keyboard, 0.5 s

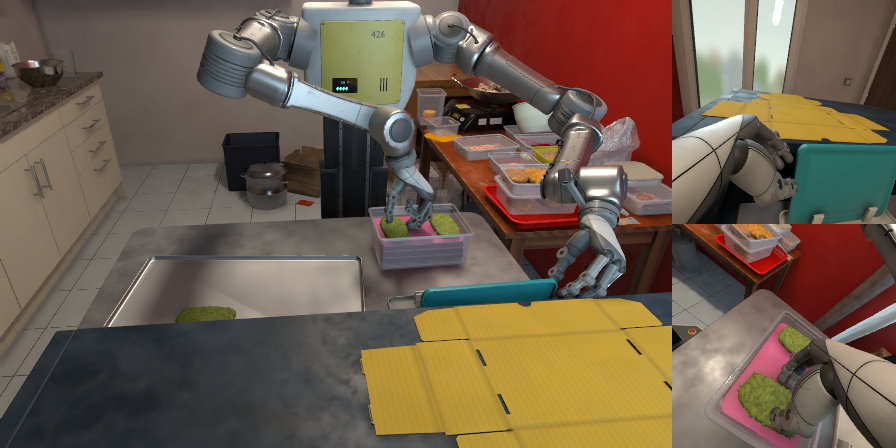R 145 524 962, -33 94 -4, 94 34 10, 36, tips 15 25 133, 25 78 135, 7 77 134, -10 43 68. L 373 481 640, -67 69 -29, -25 16 96, 22, tips 15 -32 135, 26 -70 135, 7 -70 135, -11 -44 71. Base. Camera 614, 0 48 87, 100 1 0

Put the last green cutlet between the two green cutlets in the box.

R> a5 s1 z3 thumb 0 -4 1 index 0 3 1 middle 0 3 1 ring 0 0 5
